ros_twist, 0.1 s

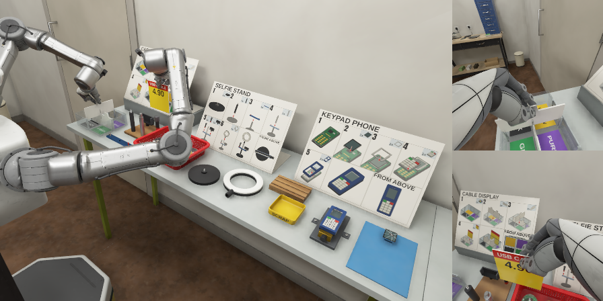R 662 -127 276, 9 54 -83, 100 -2 9, 0, tips 17 42 134, 26 57 136, 7 57 135, -11 47 60. L 568 231 133, 48 10 -87, 9 -99 -6, 0, tips 17 -42 134, 26 -56 135, 7 -57 135, -11 -47 60. Base. Camera -169 -1055 705, 70 48 -52, 59 -80 5

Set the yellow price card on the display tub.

right_twist: {linear: {x: 0.000, y: 0.000, z: 0.000}, angular: {x: 0.00, y: 0.00, z: 0.00}}
right_gripper: {position: 0.000}
right_thumb: {thumb_x: 0.000, thumb_y: 0.000, thumb_z: 0.000}
right_index: {index_x: 0.000, index_y: 0.000, index_z: 0.000}
right_middle: {middle_x: 0.000, middle_y: 0.000, middle_z: 0.000}
right_ring: {ring_x: 0.000, ring_y: 0.000, ring_z: 0.000}
left_twist: {linear: {x: 0.000, y: 0.000, z: 0.000}, angular: {x: 0.00, y: 0.00, z: 0.00}}
left_gripper: {position: 0.000}
left_thumb: {thumb_x: 0.000, thumb_y: 0.000, thumb_z: 0.000}
left_index: {index_x: 0.000, index_y: 0.000, index_z: 0.000}
left_middle: {middle_x: 0.000, middle_y: 0.000, middle_z: 0.000}
left_ring: {ring_x: 0.000, ring_y: 0.000, ring_z: 0.000}
cmd_vel: {linear: {x: 0.000, y: 0.000}, angular: {z: 0.00}}
